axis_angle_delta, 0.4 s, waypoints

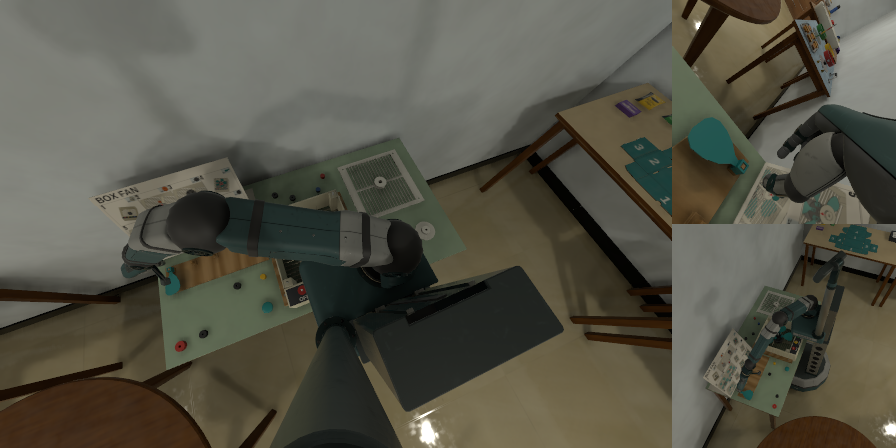R 348 664 855, 30 -1 -95, 2 100 0, 14, tips 15 26 124, 15 67 126, 6 44 74. Base. Camera -8 153 1606, 34 -13 -93, -37 -93 0

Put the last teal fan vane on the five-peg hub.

position: 0.0 0.2 -3.3; rotation: 0.20 0.75 0.63 0.1; gripper: 1.4; thumb: 0.0 0.0 0.0; index: 0.0 0.0 0.0; middle: 0.0 0.0 0.0
base: 0.0 0.0 0.0
